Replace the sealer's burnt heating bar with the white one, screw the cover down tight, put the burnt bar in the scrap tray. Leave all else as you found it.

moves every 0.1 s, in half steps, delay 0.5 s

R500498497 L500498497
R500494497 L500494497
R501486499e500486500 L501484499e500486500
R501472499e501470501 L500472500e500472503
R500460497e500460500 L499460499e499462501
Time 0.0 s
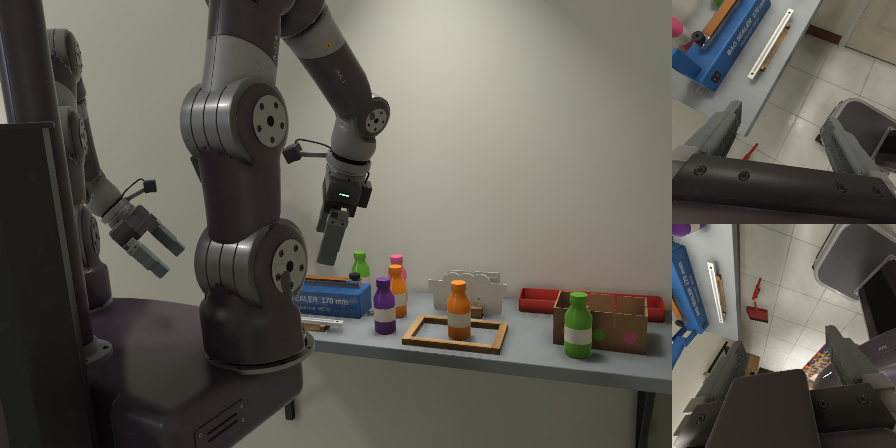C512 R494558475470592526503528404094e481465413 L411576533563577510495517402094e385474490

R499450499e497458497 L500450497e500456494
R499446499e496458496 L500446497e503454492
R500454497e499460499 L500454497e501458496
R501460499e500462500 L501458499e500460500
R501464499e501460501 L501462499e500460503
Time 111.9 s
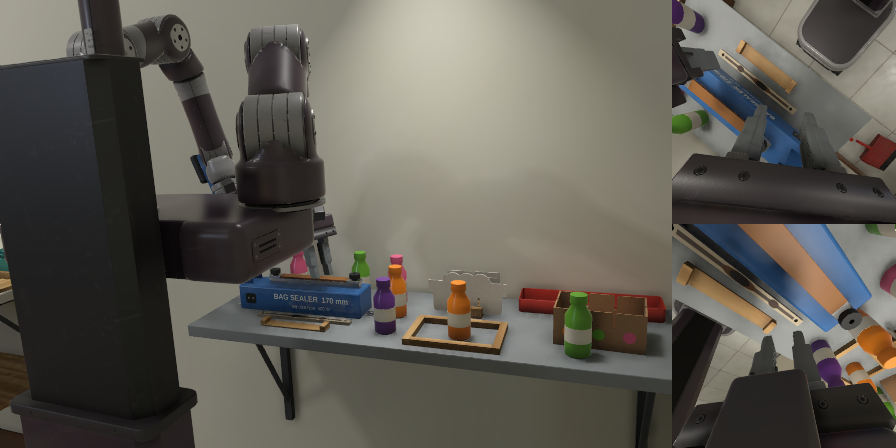C512 R487594555518597486582493557022e479479524 L445577561530593480405527484040e416463543

L477482467472418488500
L475484468473420490500
L478486474478430491500
L482488478482444493500e485490476
R501498499500500500500 L486492483487460496500e492492486
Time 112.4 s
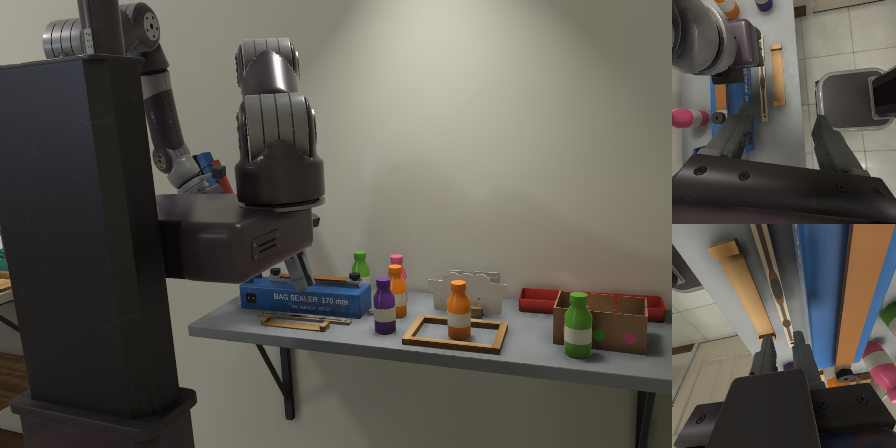C512 R478601557529595487541500591022e468488527 L438571551553584490450522416070e404457536

Re501500499 L493496490492476497500e496494499
Re503502497 L499498493496490499500e499498504
hold
L500498497
hold
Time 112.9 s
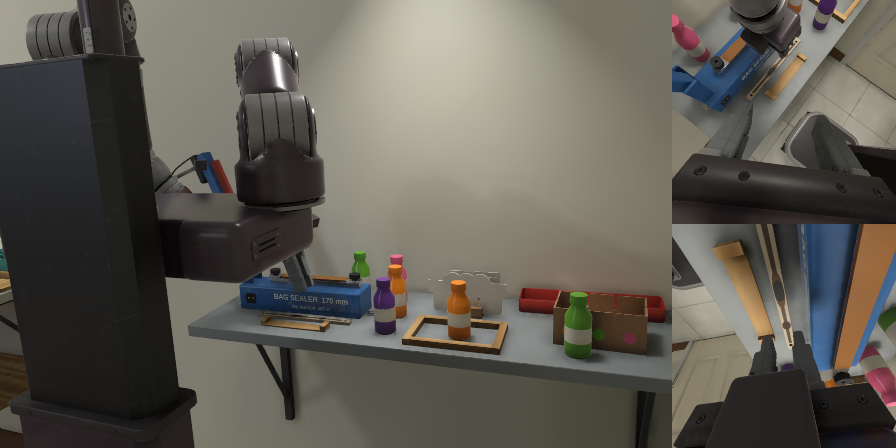C512 R478601557529595488538500592022e467488527 L432567544560579511514503401070e396454527

hold
hold
hold
R503498497 L503498497
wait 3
R501512499
R501530499
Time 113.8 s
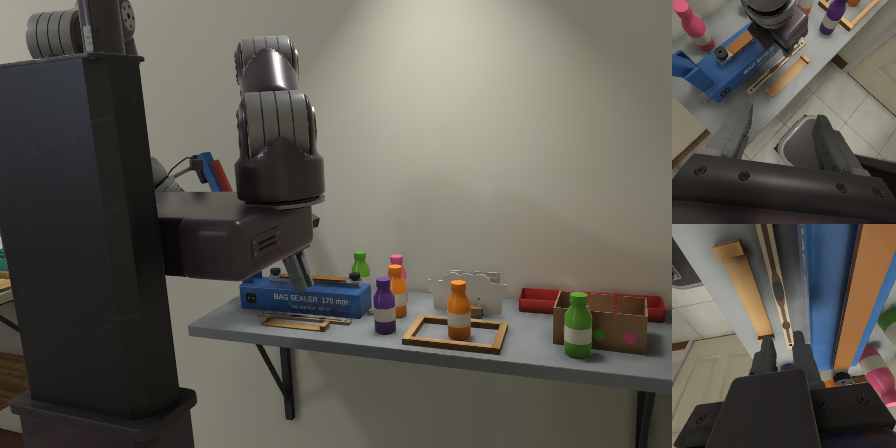C512 R478601557529595488538500592022e467488527 L431567543560579513522500402070e396453527

R501548499
R501556499
R500554497503500500500
R500546497
R500532497
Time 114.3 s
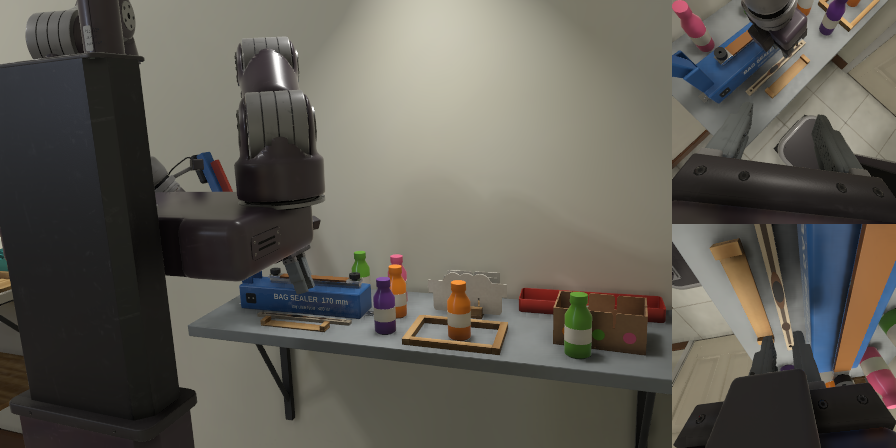C512 R478603557529595488538500592022e467489527 L432567543560579513522500402070e396453527

R501520499
hold
R501500499
hold
hold
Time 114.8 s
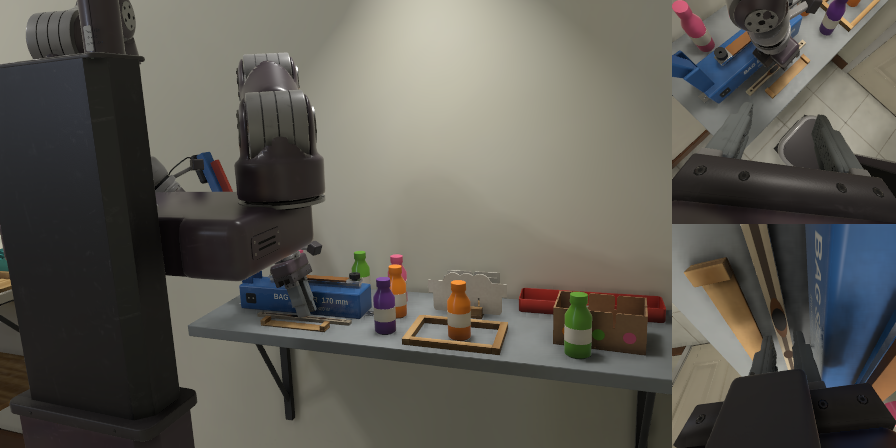C512 R478617557529595488538500592022e467501529 L432567543560579513522500402070e396453527

R500498497500500500477
hold
hold
hold
R501496499
R501482499
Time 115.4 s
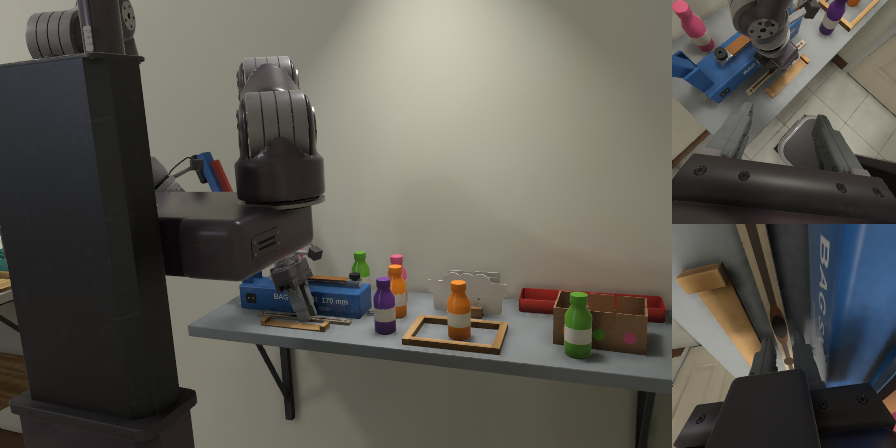C512 R479619557529595489538499592022e467504530 L432567543560579513521500402070e396453527

R500462497
R500438497
R499420499
R500410497
R503408497
R510408499
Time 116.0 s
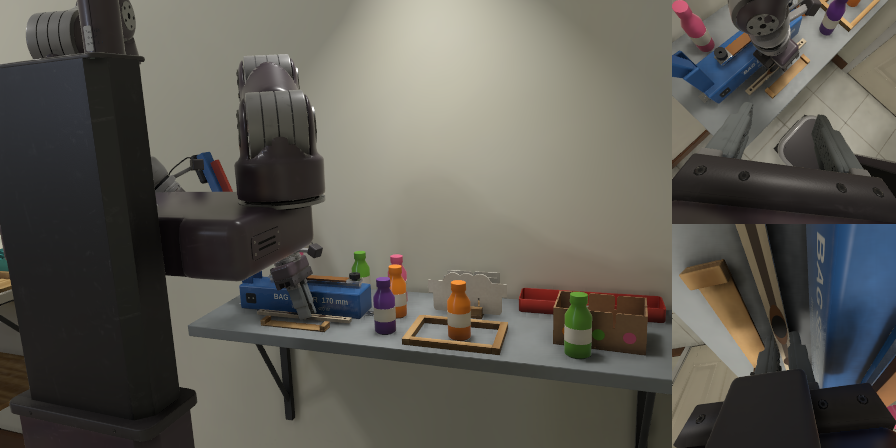C512 R479616557529595489538499592014e467503530 L432567543560579513521500402070e396453527

R517412500500500500500
R541424502501500499500
R566442505503500497500
R596464507506500497500
R616484510507500496500
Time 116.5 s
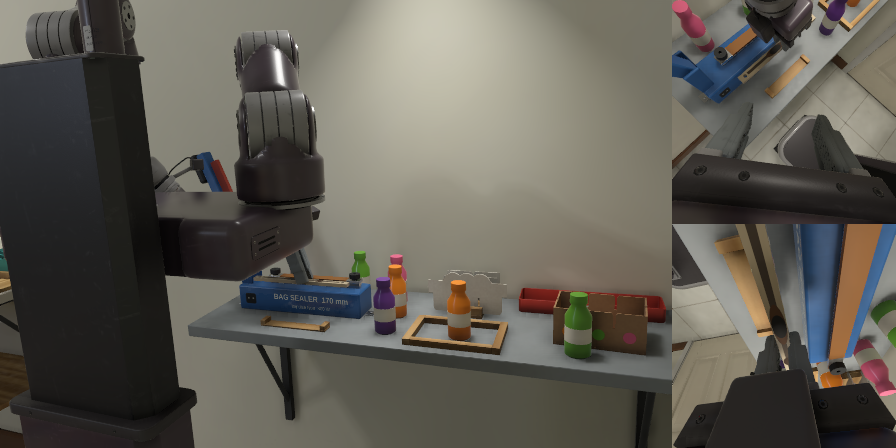C512 R479594557529595489538499592014e468484526 L432567543560579513521500402070e396453527

R626492512509500494500
R627496511510500493500
R627496511511500495500
R627494511510500496500
R627494513509500494500
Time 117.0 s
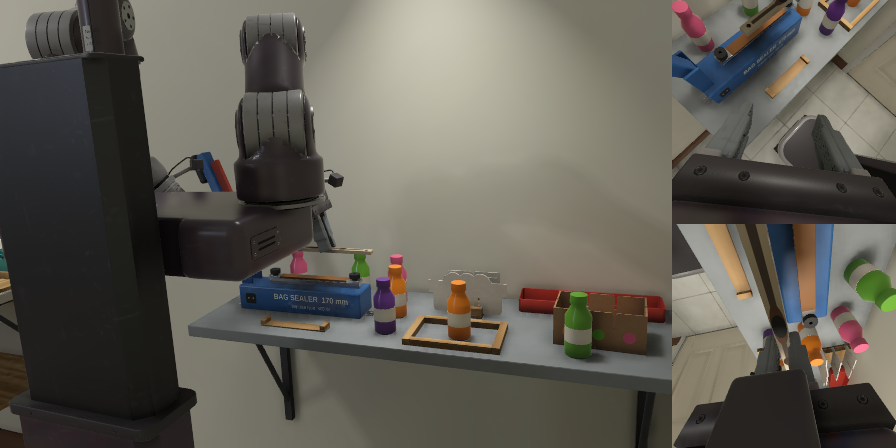C512 R496579559529595493538496592014e477470521 L432567543560579513521500402070e396453527

R626494512510500493500
R620494512511500495500
R612496509509500494500
R592496509507500496500
R571496507507500496500
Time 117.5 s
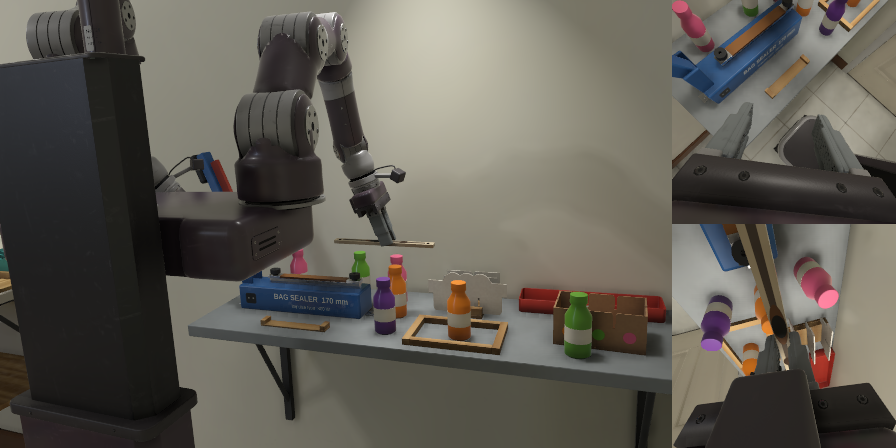C512 R530578562533595500538487592014e496471519 L432567543560579513521500402070e396453527

R547496505
R528496503503500497500
R511498500
hold
hold
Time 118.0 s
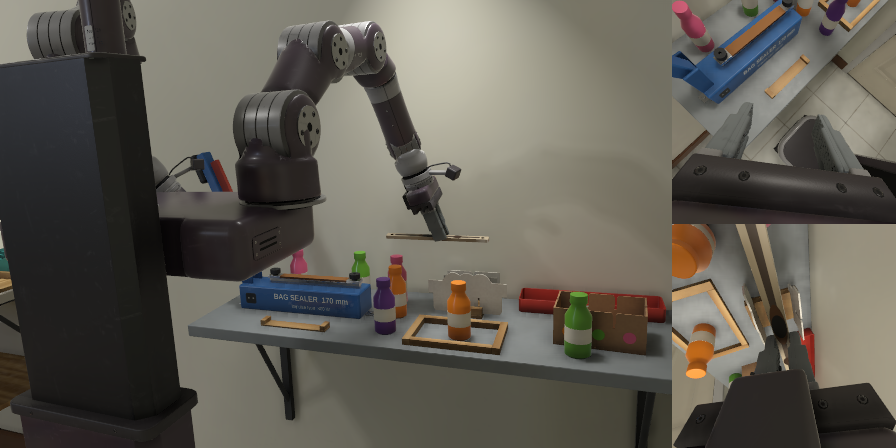C512 R559577565535593507538479590014e513476517 L432567543560579513522500402070e396453527

hold
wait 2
R496496499
hold
R499498499
hold
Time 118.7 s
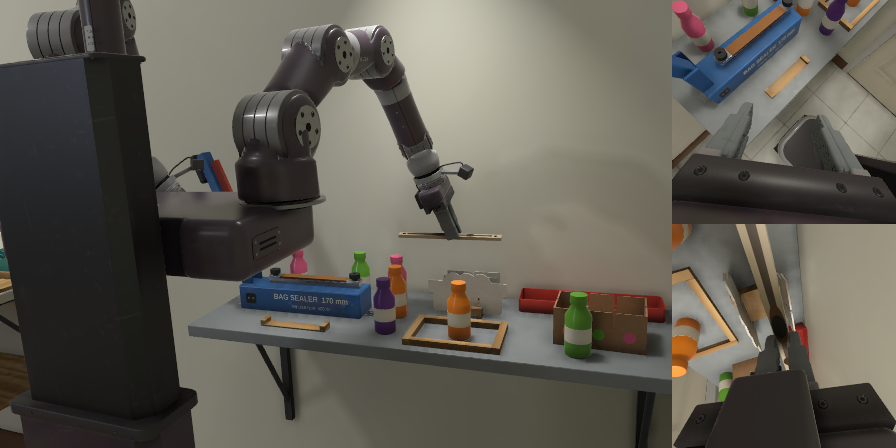C512 R565577565537593508537477590014e516478517 L432567543560579513521500402070e396453527

hold
B501496500
B505485500
B509471500
B513458501
B515451501
B516450500
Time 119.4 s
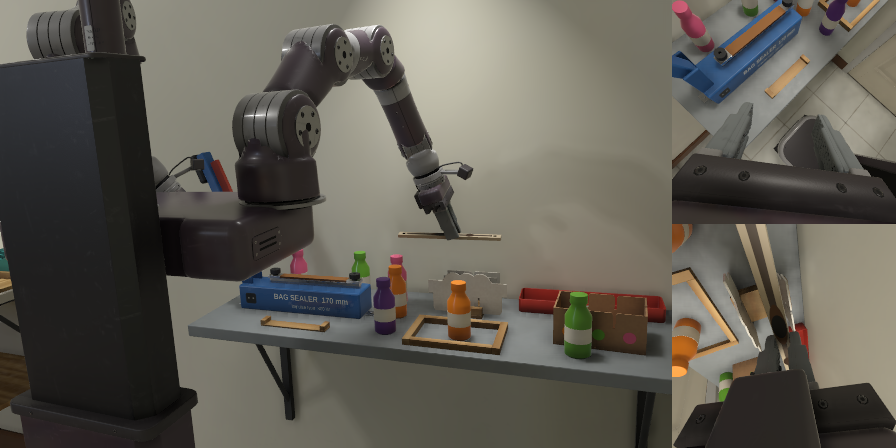C512 R565577566537593508537477590014e516478517 L432567543560579513521500402070e396453527

B514453500
B511462501
B507476501
hold
hold
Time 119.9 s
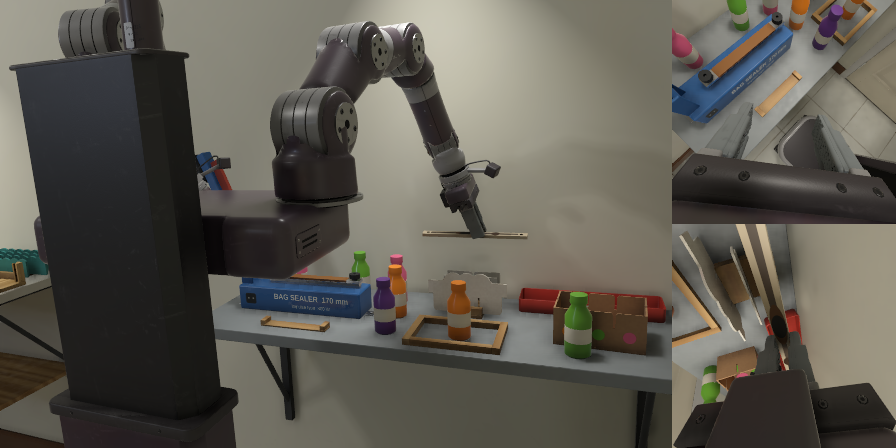C512 R583577564537593508537477590014e534478515 L450567542560579513522500402070e414453525

hold
hold
hold
hold
hold
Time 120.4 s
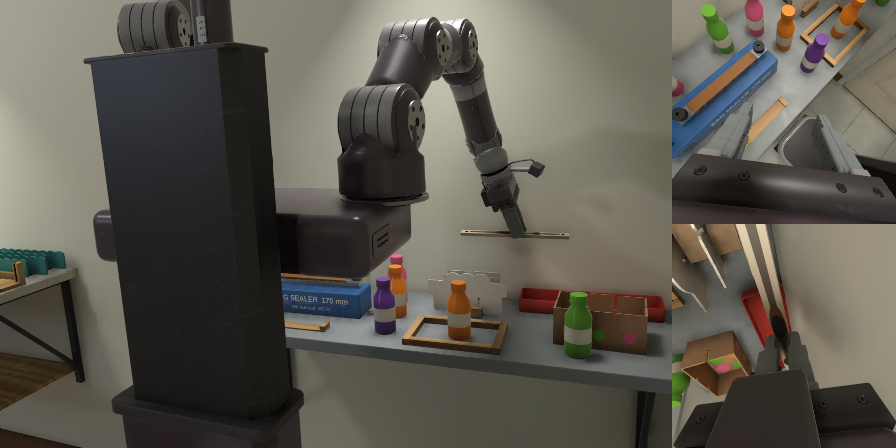C512 R601578562536593509537477590014e551477514 L468567539559579513522500402070e431453523

hold
hold
hold
R514500492
R533502485
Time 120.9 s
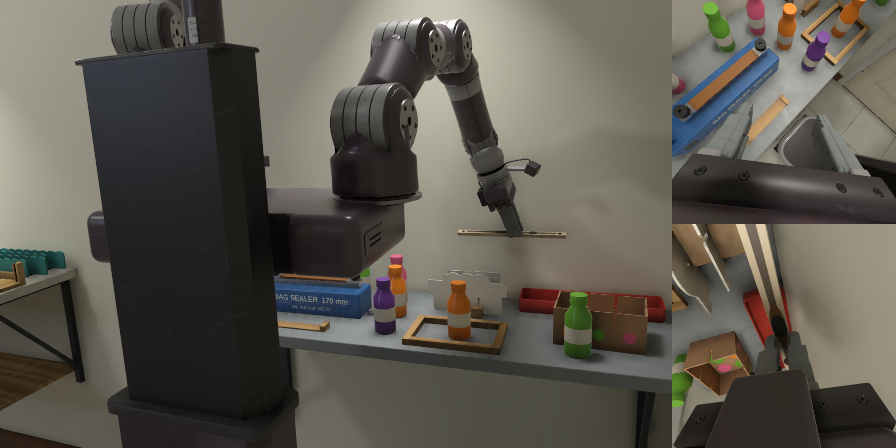C512 R600577563537593508537477590014e551478514 L467567540560579513522500402070e431453523

R560502476
R583504465
R595506458
R600506456
R594510459
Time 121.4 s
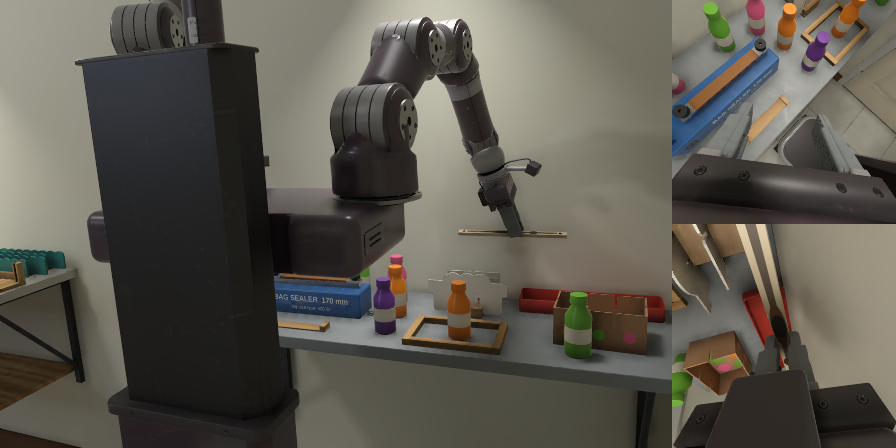C512 R601577562537593508537477590014e552478513 L467567540560579513522500402070e431453523

R583518465
R561538474
R538558482
R519578490
R503586497
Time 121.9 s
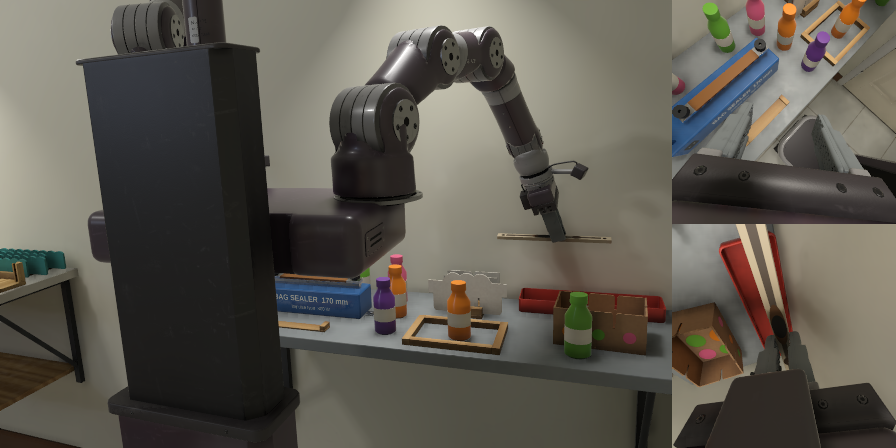C512 R623579553536593508537478590014e565483508 L467567540560579513522500402070e431453523

R496582499
R496572499
R496562499
R497552500
R497538500
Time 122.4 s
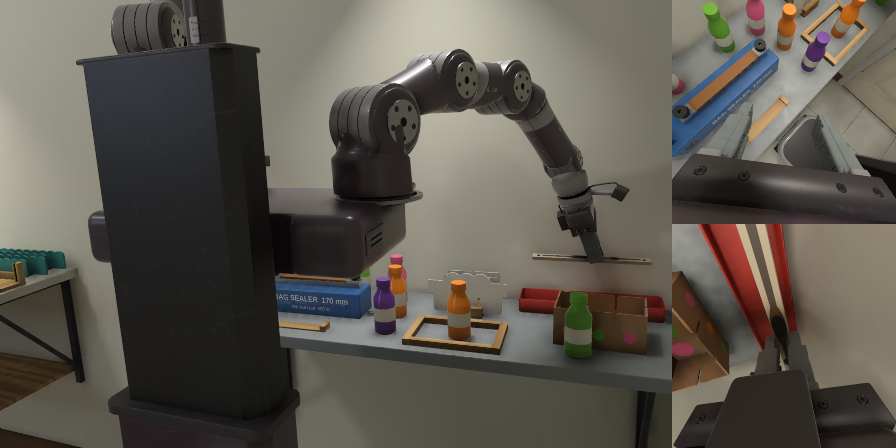C512 R638593547536593508537478590014e574499505 L467567540560579513522500402070e431453523

R497522500
R496510499
hold
hold
hold
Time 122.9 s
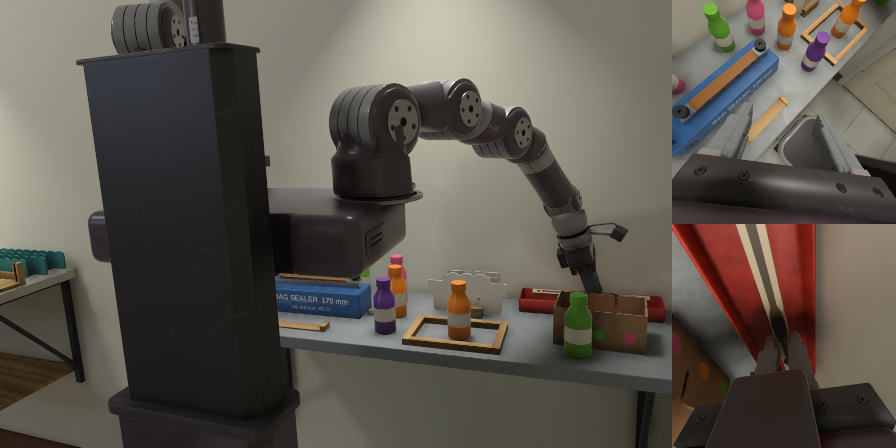C512 R638612547536593508537478590014e574518505 L467567540560579513522500402070e431453523

R499500499
R499502499
R499504499
R497506500
R497508500
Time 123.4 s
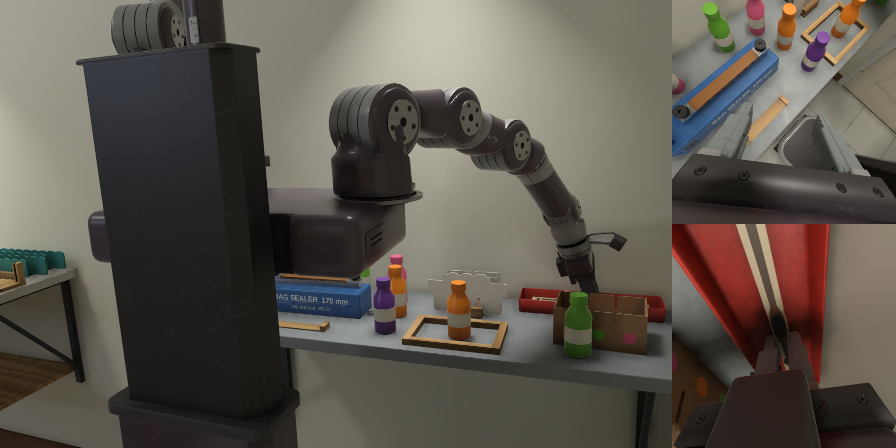C512 R638616547537593508537477590014e573522505 L467567540560579513522500402070e431453523

R499496499
hold
hold
hold
hold
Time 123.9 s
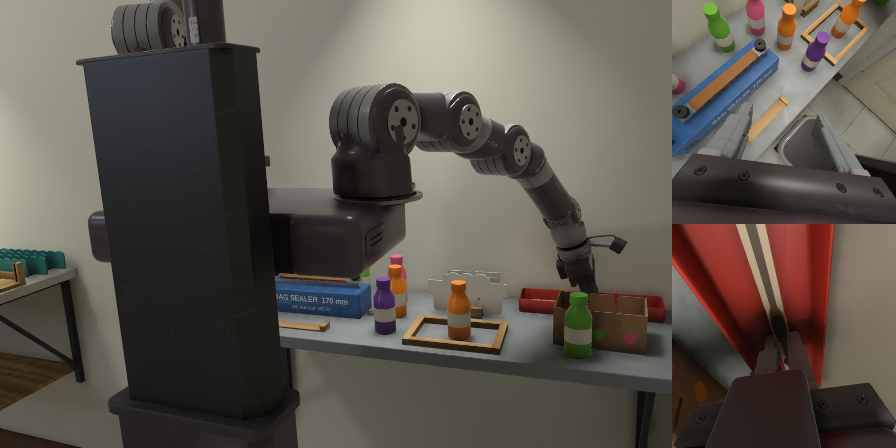C512 R638617547537593508537477590014e573524505 L467567540560579513522500402070e431453523

hold
hold
R496496499
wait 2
R499496499
hold
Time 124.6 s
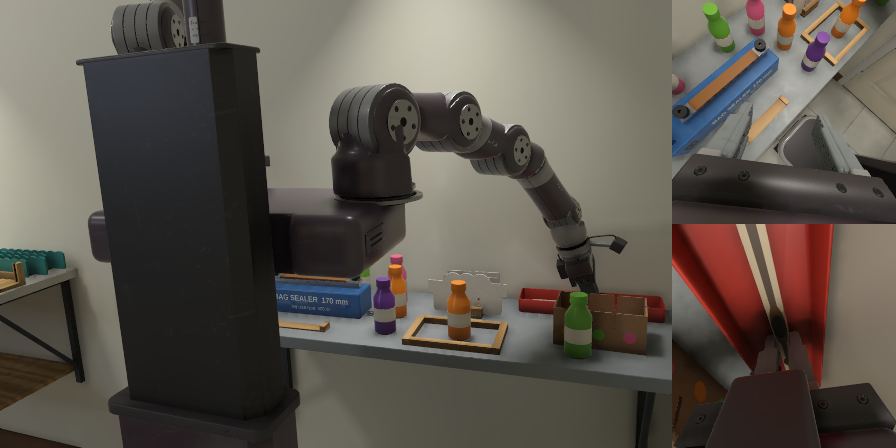C512 R638617547537593508537477590014e573524505 L467567540560579513522500402070e431453523

hold
hold
R499498499500500500510
R499498499500500500505
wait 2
R499496499
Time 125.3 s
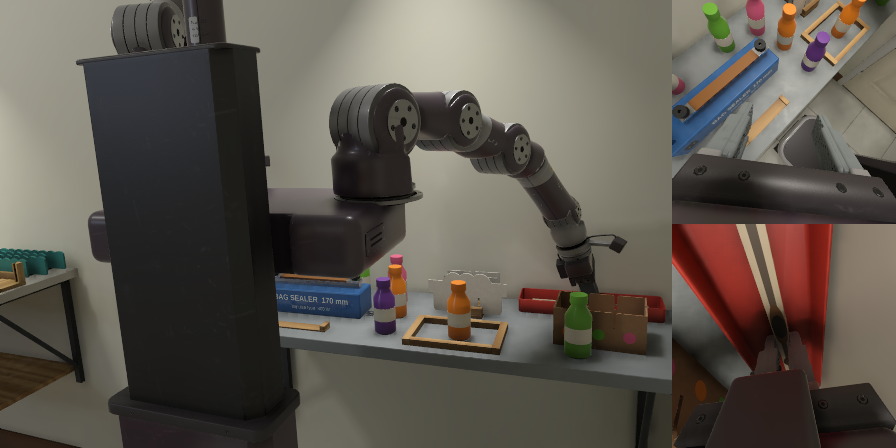C512 R638617547537593508537477590014e573524505 L467567540560579513522500402070e431453523

R497494497
R496484499
R497470500
R499444499
R499418499
